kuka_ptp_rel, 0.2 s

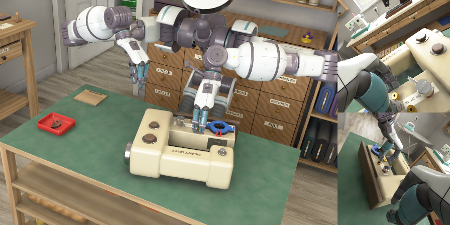R joints 125 45 -62 110 96 -79 3, 687 -70 204, 0 0 -100, 46 89 0, 5, tips 22 40 153, 24 77 155, 9 54 93. L joints 147 55 -99 120 67 -85 81, 730 214 124, 1 1 -100, -96 -27 -2, 28, tips 21 -33 153, 34 -82 154, 9 -82 154. Torso joints 278. Base. Camera 1873 537 874, -80 -31 -52, -41 91 8

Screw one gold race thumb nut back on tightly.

R: PTP_REL {A1 -0.03, A2 -0.01, A3 -0.01, A4 -0.07, A5 0.00, A6 0.01, A7 -0.06}
L: PTP_REL {A1 -0.04, A2 -0.04, A3 -0.01, A4 -0.07, A5 -0.01, A6 0.02, A7 -0.02}
L: GRIP(28.4)
